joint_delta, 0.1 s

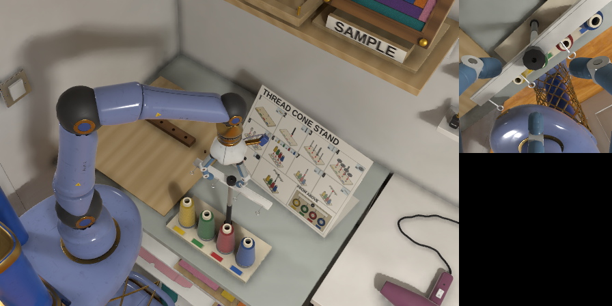R joints 28 6 -9 106 1 68 122, 366 -230 315, 0 -1 -100, -94 -34 0, 73, tips 0 -44 145, 39 22 145, -38 22 145. Torso joints 581. Base. Camera -275 -647 1439, 50 32 -80, 59 -81 4

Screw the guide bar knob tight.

R493430502547488526512516t500493501i507505501m492504502 B500500500
